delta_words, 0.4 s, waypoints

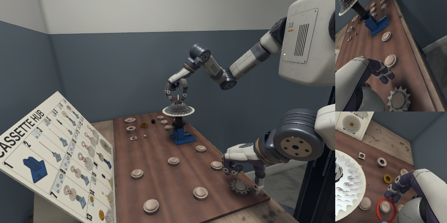R 33 222 793, -2 100 0, -100 -2 5, 37, tips 15 19 124, 24 71 125, 6 71 125, -10 41 62, -21 40 56. L 186 344 383, -2 100 4, 47 4 -88, 70, tips 15 -4 125, 24 -89 125, 6 -89 126, -9 -40 66, -22 -39 59. Base. Camera 1210, -2 34 94, 100 5 0

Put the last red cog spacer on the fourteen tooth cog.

R up 68 near 76 ccw 16 close 14t500504499i500497499m500498499r500500500l500500500 L right 0 open 1t500500500i500500500m500500500r500500500l500500500 B500500500
